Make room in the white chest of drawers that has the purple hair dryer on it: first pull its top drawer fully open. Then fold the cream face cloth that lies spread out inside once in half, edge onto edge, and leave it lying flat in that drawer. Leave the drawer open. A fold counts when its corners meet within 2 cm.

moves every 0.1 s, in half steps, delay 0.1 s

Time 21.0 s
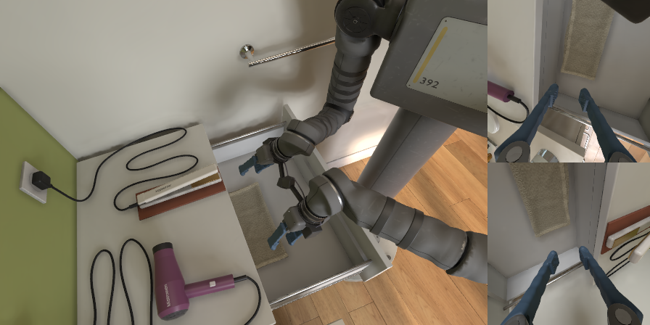C556 R493686364447583519418456464044e571672410 L514686304463592489587539530044e611620270

hold
hold
hold
hold
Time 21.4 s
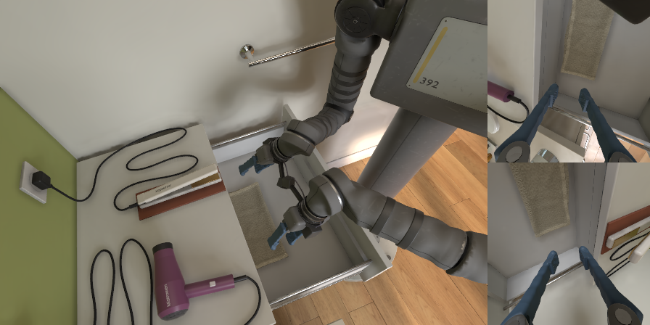C556 R493686364447583519418456464044e571672410 L514686304463592489587539530044e611620270

done
